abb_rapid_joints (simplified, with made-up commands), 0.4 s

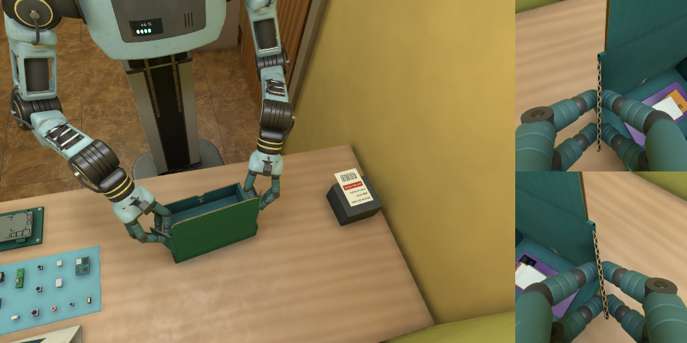R joints 2 23 -15 120 27 -75 87, 493 -154 166, 55 30 -78, 49 -87 0, 0, tips 18 -8 129, 19 5 130, -19 9 131, -19 -3 130. L joints 5 15 -21 117 20 -77 87, 498 96 166, 53 -33 -78, -52 -85 1, 0, tips 19 4 130, 19 -8 130, -19 -8 131, -19 5 131. Torso joints 756. Base. Camera 791 -126 915, -43 29 -86, 40 91 11
T_ROB_R: MoveAbsJ [1.6,23.0,-14.9,120.3,26.7,-74.5,87.1], v10, fine, tool0;
T_ROB_R: g_MoveTo 0.0;
T_ROB_R: Set_thumb [18.4,-7.7,129.5];
T_ROB_R: Set_index [18.6,4.8,130.2];
T_ROB_R: Set_middle [-18.6,8.8,131.2];
T_ROB_R: Set_ring [-18.6,-3.5,129.7];
T_ROB_L: MoveAbsJ [5.4,14.9,-20.8,117.0,20.2,-76.6,86.9], v10, fine, tool0;
T_ROB_L: g_MoveTo 0.0;
T_ROB_L: Set_thumb [18.7,4.5,130.4];
T_ROB_L: Set_index [18.6,-7.8,130.5];
T_ROB_L: Set_middle [-18.6,-7.6,131.1];
T_ROB_L: Set_ring [-18.6,4.7,130.5];
Set_torso [755.8];
Set_base [0.0,0.0,0.0];

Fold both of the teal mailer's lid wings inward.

T_ROB_R: MoveAbsJ [0.0,16.9,-18.4,122.6,11.3,-77.4,99.5], v80, fine, tool0;
T_ROB_R: Set_thumb [18.6,15.3,115.1];
T_ROB_R: Set_index [18.6,-28.4,103.8];
T_ROB_R: Set_middle [-18.6,-29.1,102.2];
T_ROB_R: Set_ring [-18.6,28.8,104.3];
T_ROB_L: MoveAbsJ [3.3,9.2,-24.2,118.5,5.1,-78.6,99.0], v60, fine, tool0;
T_ROB_L: Set_thumb [18.6,-20.5,114.1];
T_ROB_L: Set_index [18.6,26.8,104.8];
T_ROB_L: Set_middle [-18.6,31.0,102.2];
T_ROB_L: Set_ring [-18.6,-30.2,102.8];
Set_base [0.1,0.1,0.0];
